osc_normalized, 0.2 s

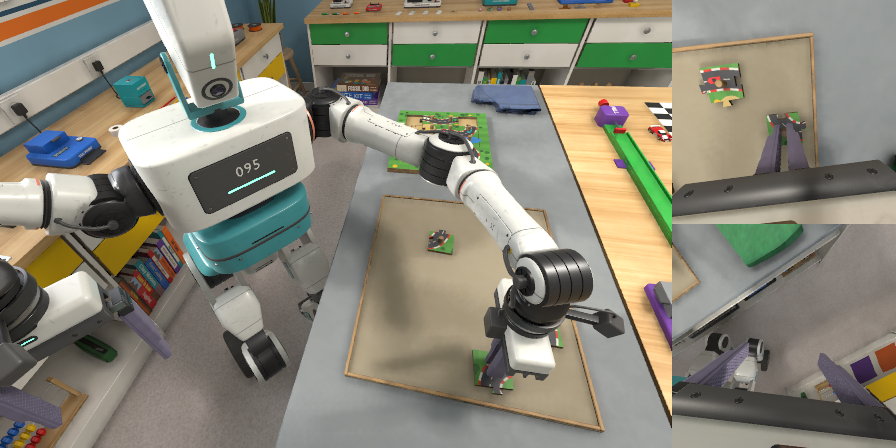R 341 -319 195, 0 0 -100, 0 -100 0, 128. L 621 170 28, 0 0 -100, 68 -74 0, 10. Base. Camera 670 -147 628, -60 37 -71, 59 80 -8

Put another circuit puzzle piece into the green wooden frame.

[0.000, 0.000, 0.000, 0.000, 0.000, 0.000, -1.00, 0.001, 0.001, 0.007, 0.000, 0.000, 0.000, 0.99, 0.000, 0.000, 0.000]
